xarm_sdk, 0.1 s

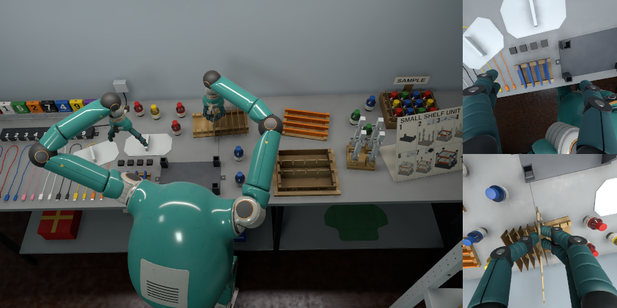R 528 31 199, 0 5 -100, -12 99 5, 0, tips 0 -8 145, 12 7 146, -12 7 146. L 294 326 248, 0 0 -100, 0 -100 0, 126, tips 0 75 145, 12 -74 147, -12 -74 147. Base. Camera -523 -407 1551, 54 19 -82, 26 -96 -5
right.set_servo_cartesian([527.7, 30.5, 199.3, 176.9, 0.6, -173.3])
right.set_gripper_position(0)
right.move_thumb(0.0, -8.3, 144.9)
right.move_index(11.5, 6.7, 146.4)
right.move_middle(-11.5, 6.9, 146.0)
left.set_servo_cartesian([294.2, 326.4, 248.4, 180.0, 0.0, 0.0])
left.set_gripper_position(850)
left.move_thumb(0.0, 75.1, 145.5)
left.move_index(11.5, -74.1, 146.5)
left.move_middle(-11.5, -74.1, 146.5)
base.move(0.0, 0.0, 0.0)

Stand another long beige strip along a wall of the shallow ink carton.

right.set_servo_cartesian([507.9, -6.1, 220.7, 177.4, 0.7, -182.3])
right.move_thumb(0.0, 3.6, 139.1)
right.move_index(11.5, -3.2, 142.1)
right.move_middle(-11.5, -1.3, 142.1)
left.set_servo_cartesian([294.3, 326.4, 248.5, 180.0, 0.0, 0.0])
base.move(0.0, -0.1, 0.0)
